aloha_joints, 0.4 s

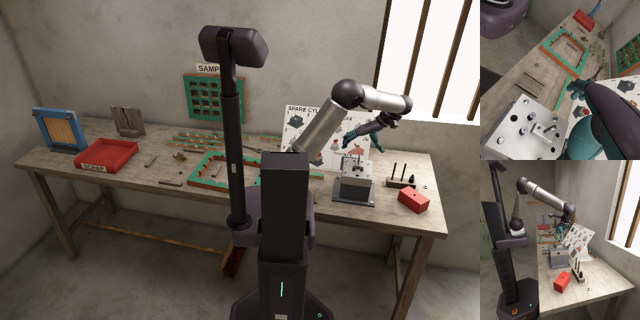R joints 67 37 16 78 16 95 -133, 345 -319 226, -6 2 -100, 16 99 1, 96, tips 16 -31 112, 20 124 113, 4 114 115, -13 121 110, -29 120 89. Torso joints 692. Base. Camera -939 -4 1055, 81 13 -57, 12 -99 -5
[1.166, 0.642, 0.285, 1.358, 0.272, 1.657, -2.326, 1.00, 0.016, -0.031, 0.112, 0.020, 0.124, 0.113, 0.004, 0.114, 0.115, -0.013, 0.121, 0.110, -0.029, 0.120, 0.089, 0.692, 0.000, 0.000, 0.000]

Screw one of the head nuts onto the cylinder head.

[1.166, 0.642, 0.285, 1.358, 0.272, 1.658, -2.327, 0.74, 0.016, -0.012, 0.123, 0.015, 0.107, 0.123, 0.006, 0.044, 0.076, -0.011, 0.040, 0.069, -0.021, 0.039, 0.063, 0.692, 0.000, 0.000, 0.000]
